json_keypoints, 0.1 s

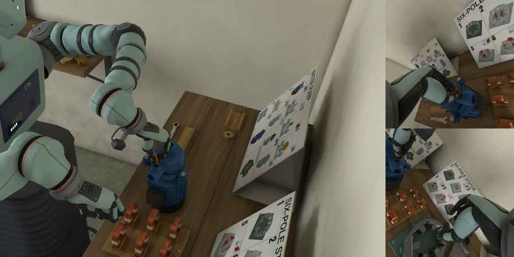R 470 -300 268, 0 0 -100, 99 13 0, 11, tips 14 23 91, 14 56 92, 5 37 62. L 514 -73 233, 1 0 -100, -88 -48 -1, 1, tips 12 -31 104, 17 -45 105, 3 -45 106. Base. Camera 702 -716 938, -12 74 -67, 97 23 8
{"right": {"points": [470.2, -299.9, 388.2, 454.5, -302.2, 268.2, 485.2, -298.0, 268.2], "thumb": [13.9, 22.5, 90.9], "index": [14.3, 55.8, 91.8], "middle": [5.5, 36.5, 62.1]}, "left": {"points": [513.1, -72.8, 352.8, 505.1, -77.9, 232.7, 523.4, -67.8, 232.9], "thumb": [12.3, -31.4, 103.7], "index": [17.1, -44.7, 104.9], "middle": [3.2, -44.9, 105.5]}, "base": [0.0, 0.0, 0.000]}

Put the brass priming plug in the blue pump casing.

{"right": {"points": [470.6, -299.7, 388.1, 455.0, -302.0, 268.1, 485.6, -297.8, 268.0], "thumb": [14.0, 22.4, 90.4], "index": [14.3, 55.6, 91.8], "middle": [5.5, 36.6, 61.6]}, "left": {"points": [513.3, -73.4, 349.0, 505.7, -78.3, 228.9, 523.2, -68.6, 229.0], "thumb": [13.1, -46.4, 97.8], "index": [16.6, -34.2, 100.1], "middle": [3.6, -39.4, 103.0]}}
